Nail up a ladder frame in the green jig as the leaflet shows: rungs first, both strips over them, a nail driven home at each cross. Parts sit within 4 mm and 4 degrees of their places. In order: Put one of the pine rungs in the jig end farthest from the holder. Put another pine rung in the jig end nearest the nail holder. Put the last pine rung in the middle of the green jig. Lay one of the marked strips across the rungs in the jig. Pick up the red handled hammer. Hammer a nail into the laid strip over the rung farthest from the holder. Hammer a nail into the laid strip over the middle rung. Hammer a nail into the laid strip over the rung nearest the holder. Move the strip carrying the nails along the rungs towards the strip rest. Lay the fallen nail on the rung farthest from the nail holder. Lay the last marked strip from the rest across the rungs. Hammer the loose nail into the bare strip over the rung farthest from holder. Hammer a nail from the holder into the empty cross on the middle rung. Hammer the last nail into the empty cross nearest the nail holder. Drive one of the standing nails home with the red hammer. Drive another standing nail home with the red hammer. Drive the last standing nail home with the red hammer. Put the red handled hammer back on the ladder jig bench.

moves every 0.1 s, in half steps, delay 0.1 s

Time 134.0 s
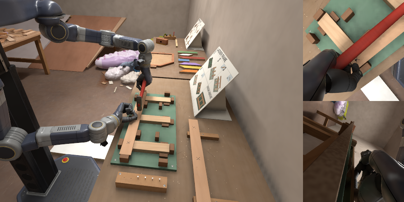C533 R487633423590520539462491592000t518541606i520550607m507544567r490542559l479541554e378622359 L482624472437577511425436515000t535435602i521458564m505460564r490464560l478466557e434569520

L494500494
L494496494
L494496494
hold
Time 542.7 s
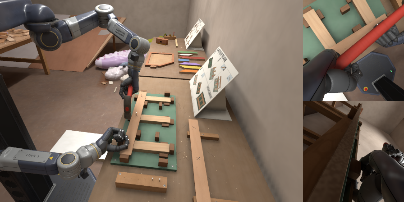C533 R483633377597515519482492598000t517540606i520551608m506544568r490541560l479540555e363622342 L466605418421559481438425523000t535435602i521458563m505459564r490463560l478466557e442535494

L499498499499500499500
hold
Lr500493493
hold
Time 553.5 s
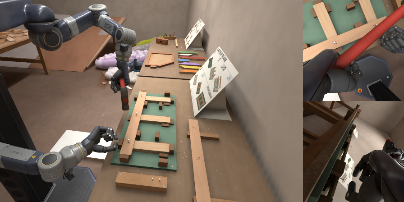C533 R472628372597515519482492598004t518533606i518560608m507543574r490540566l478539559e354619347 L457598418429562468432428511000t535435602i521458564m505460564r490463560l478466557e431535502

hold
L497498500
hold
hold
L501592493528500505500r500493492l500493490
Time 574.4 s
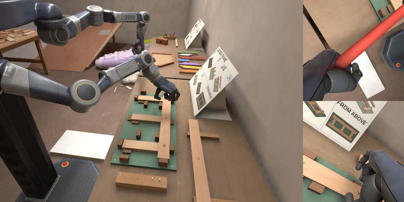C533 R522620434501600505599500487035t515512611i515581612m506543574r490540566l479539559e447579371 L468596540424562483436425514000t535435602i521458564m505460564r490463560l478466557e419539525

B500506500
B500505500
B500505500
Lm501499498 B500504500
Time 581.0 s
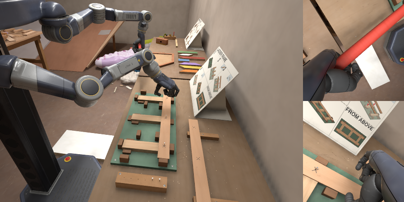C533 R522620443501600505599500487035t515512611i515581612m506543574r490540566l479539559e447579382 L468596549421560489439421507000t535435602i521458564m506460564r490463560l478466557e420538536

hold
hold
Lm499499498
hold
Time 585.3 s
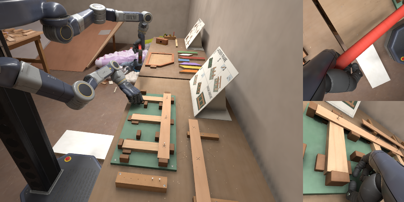C533 R482642456512599493585486449002t518535606i519559607m506543574r490540566l478539560e431593397 L468597551420560490440420506000t535435602i520458564m505460564r490463560l478466557e420538536

Li501498497
hold
R497498497
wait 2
Rt500504500i500496500
Rt500505500 Lm501499498
Ri500495500 Li500499497
Ri500495500
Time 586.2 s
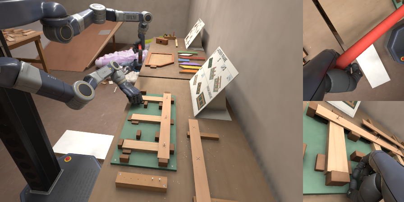C533 R482642456512599493585486449000t517538606i519556608m506543574r490540566l478539560e431593397 L468597551420560490440420506000t535435602i521458564m506460564r490463560l478466557e420538536

Rt500502500i501495500
Rt500503500i500501500
Rt500503500 Lm499499498
Rt500501499i500497498r500500499 Li500498497
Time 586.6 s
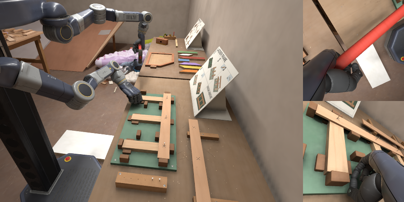C533 R481642456512599493585486449000t518541606i519554608m506543574r490540566l478539560e431593397 L468597551420560490440420506000t535435602i521458564m506460564r490463560l478466557e420538536

R499500499t500501498i501493497m500500497r500500497l501500497
Ri501494498
Rm500500497r500500497
Rm500500497r500500497l500500498
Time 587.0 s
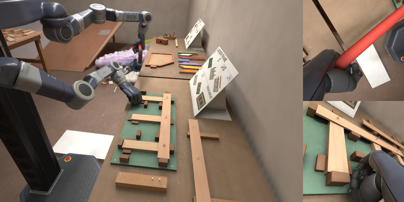C533 R482642456512599493585486449000t517541605i519552608m506543571r490540563l479539557e431593397 L468597551420560490440420506000t535435602i521458564m505460564r490463560l478466557e420538536

Rm500500497r500500497l500500498
R497500497m500500497r500500497l500501498
Rm500500497r500501498l501501498
Rm500500497r500501498l500501498 Lm500498497
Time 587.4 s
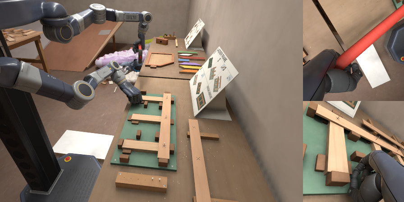C533 R482642456512599493585486449000t517541605i519552608m506543568r490540560l479540554e431593397 L468597551420560490440420506000t535435602i521458564m505460564r490463560l478466557e420538536

Rm500501498
Rm500501498r499501499l500501499
Li500499498m501499498
Rr500501499
Rr500502499
Rr500501499
R496500499499502501500t501500500i500499499m500500502r500500502l501499501 Lm500499498
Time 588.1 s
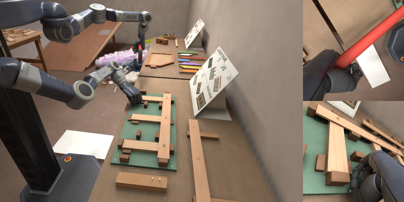C533 R482642456512599493585486449000t517541605i519552608m506544564r490542557l479541552e431593397 L468597551420560490440420506000t535435602i521458564m506460564r490463560l478466557e420538536

Rt500496501i499504500m500500504l501498503
Rt500494501i499507500m500499508r500500505l500498506
Rt500494502m500499507r500499503l500499505 Lm499499498
Rt500494502m500500505r500500502
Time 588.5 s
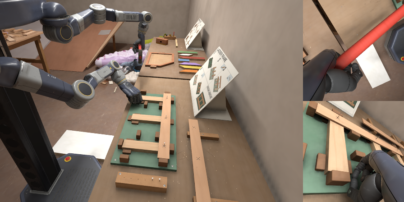C533 R481642456511599492584486448000t517539605i519556608m506544569r490542560l479539556e431593397 L468597551420560490440420506000t535435602i521458564m506460564r490463560l478466557e420538536

Rr500500502l500500502 Li500499497
Rt500496502r500500502
Rm500500501r500500502
Rt500497502
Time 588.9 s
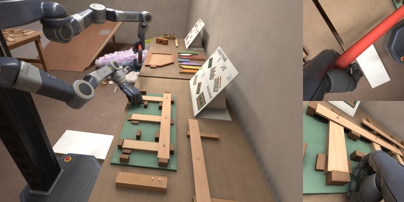C533 R481642456511599492584486448002t517535605i518559608m506544573r490541564l478539559e431593397 L468597551420560490440420506000t535435602i520458564m505460564r490463560l478466557e420538536

Rt500497502r500499501 Lm500499498
Rr500499501
R499502499t501498503r500499501
R499504499
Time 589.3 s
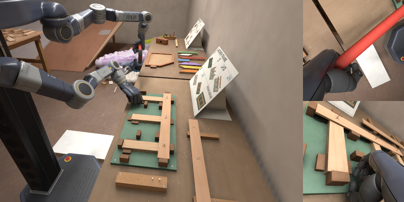C533 R481642456511599492584486448002t517534606i518559608m506543574r490541565l478539560e431593397 L468597551420560490440420506000t535435602i520458564m505460564r490463560l478466557e420538536

hold
Li500498497m501499498
R497506497t501496503
hold
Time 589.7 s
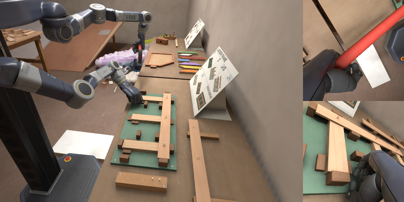C533 R481642456512599493584486448001t518535606i518559608m506543574r490540566l478539560e431593398 L467597551420560490440420506000t535435602i520458564m505460564r490463560l478466557e420538536

R497504497 Lm500499498
hold
Rt500495504
hold
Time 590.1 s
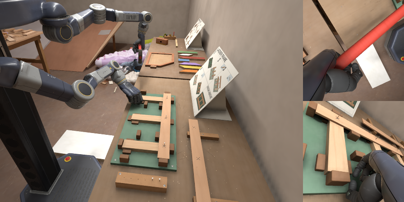C533 R481642456512599493584486448001t518536606i518559608m506543574r490540566l478539560e431593397 L468597551420560490440420506000t535435602i520458564m506460564r490463560l478466557e420538536

R497506497t500494504
hold
hold
Rt500494504 Lm499499498
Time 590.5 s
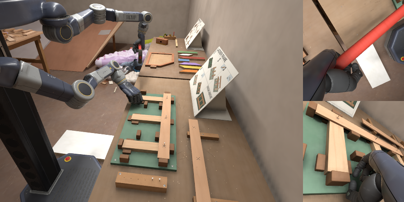C533 R481642456512599493584486448001t518535606i518559608m506543574r490540566l478539560e431593397 L467597551420560490440420506000t535435602i520458564m506460564r490463560l478466557e420538536

Li501499497
hold
hold
Rt500494503 Lm500499498
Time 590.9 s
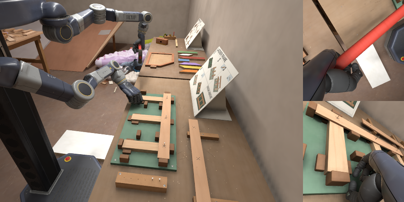C533 R481642456512599493584486448002t518535606i518559608m506543574r490540566l478539560e431593397 L467597551420560490440420506000t535435602i521458564m505460564r490463560l478466557e420538536

R497508497 Ll500493489
hold
R497508497t500495503
Li500498497r498493493l500493490
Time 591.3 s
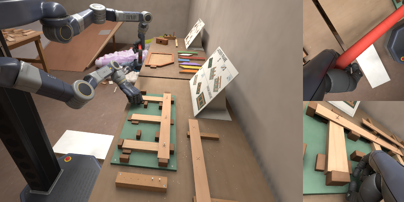C533 R481642456512599493584486448003t517534605i518559608m506543574r490540566l478539560e431593397 L468597551420560490440420506000t535435602i521458564m505460564r490463560l478466557e420538536

Rt500496503
Rt500496502 Lm501499498
hold
Lr499493493
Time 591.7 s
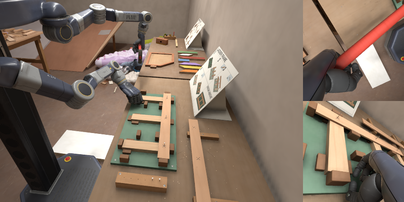C533 R481643456512599493584486448002t517534605i518559608m506543574r490540566l478539560e431593397 L467597551420560490440420506000t535435602i521458564m505460564r489463560l478466557e420538536

Rt500497502
Rt500499502i500496500
Rt500501502i500495500 Lr500493492
R497502497t500501502i500495500 Li500498497
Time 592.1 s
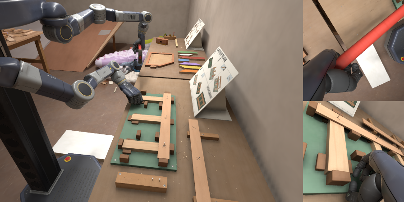C533 R481643456512599493584486448002t517534604i518559608m506543574r490540566l478539560e431593397 L468597551420560490440420506000t535435602i521458564m506460564r490463560l478466557e420538536

Rt500502502i501495500 Lm499499498
Rt500502502i501496500
Rt500502502
Rt500502502i500500499
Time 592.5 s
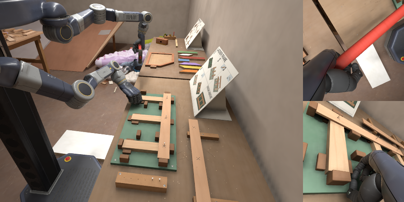C533 R481643456512599493584486448000t518538605i519553608m506543574r490540566l478539560e431593397 L468597551420560490440420506000t535435602i521458564m505460564r490463560l478466557e420538536

Rt500502502
Rt500502501i500500499 Lm500500498l499493490
Rt500502502
Rt500502502
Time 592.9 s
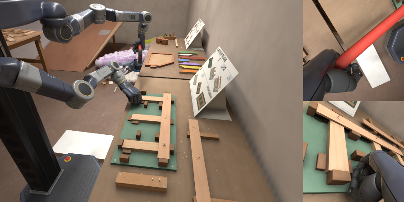C533 R481643456512599493584486448000t518541605i519554608m506544574r490540566l478539560e431593398 L467597551420560490440420506000t535435602i521458564m505460564r490463560l478466557e420538536

Rt500499501i500498499 Li500499498
Rt500500499i500495497m500500497r500500498l501500498
Rr500500497 Ll500493490
Ri501495498m500500497r500500497l501500497 Lm501499498
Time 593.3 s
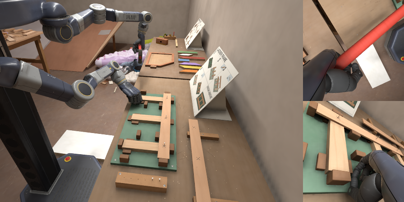C533 R481643456512599493584486448000t517542605i519554608m506544573r490540565l479539559e431593398 L468597551420560490440420506000t535435602i521458564m505460564r490463560l478466557e420538536

Rm500500497r500500497 Lr499493493
R497500497t501503499i501495497m500500497r500500497l500500497 Li500499497
R496496496i501494497m500500497r500500497
R497492494m500500497r500500497l500501498
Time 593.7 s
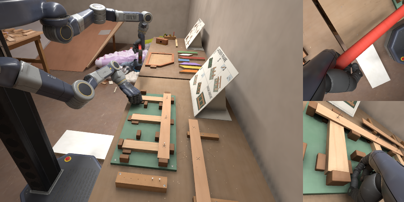C533 R481643456512599492584486448000t518542604i519553608m507544569r490540561l479539556e431593397 L468597551420560490440420506000t535435602i520458564m506460564r490463560l478466557e420538536

R497488492t500503500i501496498m500500497r500501497l501501498
R497482492t500502500i500498499m500500497l500501498 Lm499499499
R497478489i500497498m500501498r499501499
R498474487t501503499i501496498m500501498r499501499l500501499 Lm500498499
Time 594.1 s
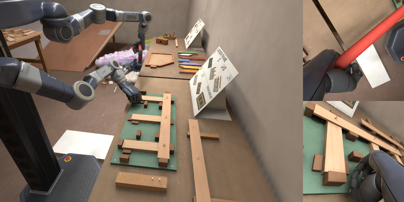C533 R481641455511599492584486448000t517541605i519552608m507544565r491541558l479540553e432593396 L468597551420560490440420506000t535435602i520458564m506460564r490463560l478466557e420538536

R498474487t501504498i501495497l500501499
R497480492t501505498r500501499l500501499 Lm500499498
R497490494i501495497m500500499r500501499 Ll500493491
Rt501503499i501497498m500501498r500501498l500501498
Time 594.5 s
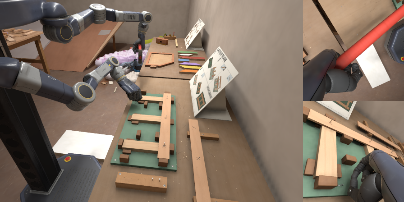C533 R481636453511599492584486448000t518541605i519552608m507545564r490542557l478541552e433593394 L468597551420560490440420506000t535435602i520458564m506459564r490463560l478466557e420538536

Rt500501500i500499499m500500501r500501500l501500500 Li500498497r498493492
Ri500499499m500499503r500500502l500499501
R497502500500498500500t500499500i500500499m500499504r500500503 Lr499493492
R496506504501492499500t500496500i500503499m500499505r500500503l500500503 Ll499493490
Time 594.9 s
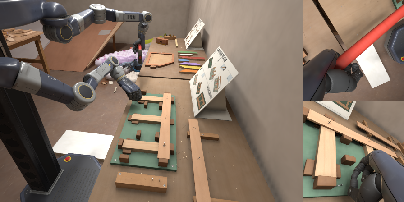C533 R481636453511599492584486448000t517541605i519553608m507544565r490542557l478541552e433593394 L468597551420560490440420506000t535435602i520458564m505460564r490463560l478466558e420538536

R494510506501488499500t500493501i499507500r500498507l501497505
R496512504500488500500t500493501i499507500m500498505l501498506
R497512506500488500500m500498504 Li501499497
R497514506500488500500m500499503r500500502l500500503
